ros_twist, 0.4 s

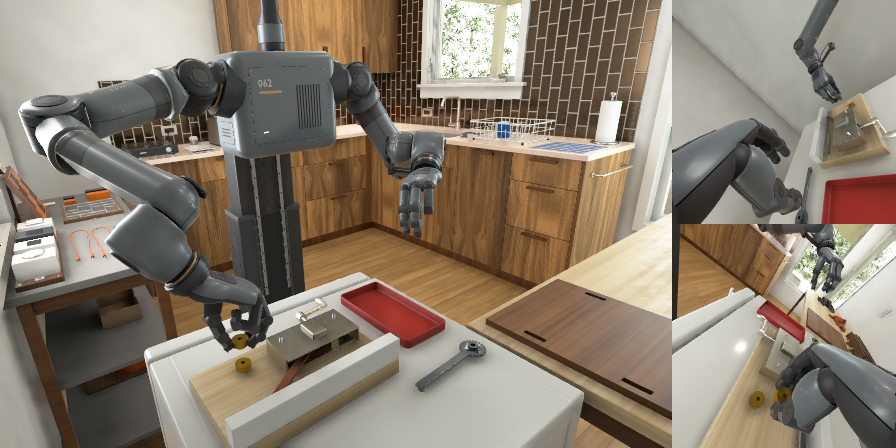R 502 -332 103, 1 -1 -100, 12 99 0, 17, tips 17 29 123, 25 62 124, 6 64 125, -14 43 56. L 506 48 197, 34 -28 -90, -48 77 -43, 47, tips 17 -15 124, 26 -79 125, 6 -79 124, -13 -40 67. Camera 1046 -506 482, -78 53 -33, 57 82 -4

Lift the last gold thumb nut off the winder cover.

right_twist: {linear: {x: 0.005, y: -0.068, z: -0.002}, angular: {x: 0.03, y: -0.01, z: -1.55}}
right_gripper: {position: 0.002}
right_thumb: {thumb_x: 0.000, thumb_y: -0.009, thumb_z: 0.003}
right_index: {index_x: 0.000, index_y: 0.003, index_z: 0.003}
right_middle: {middle_x: 0.000, middle_y: 0.000, middle_z: 0.000}
right_ring: {ring_x: 0.000, ring_y: 0.000, ring_z: 0.000}
left_twist: {linear: {x: -0.005, y: -0.194, z: -0.054}, angular: {x: 0.38, y: 0.24, z: -0.51}}
left_gripper: {position: 0.048}
left_thumb: {thumb_x: 0.000, thumb_y: 0.000, thumb_z: 0.000}
left_index: {index_x: 0.000, index_y: 0.000, index_z: 0.000}
left_middle: {middle_x: 0.000, middle_y: 0.000, middle_z: 0.000}
left_ring: {ring_x: 0.000, ring_y: 0.000, ring_z: 0.000}
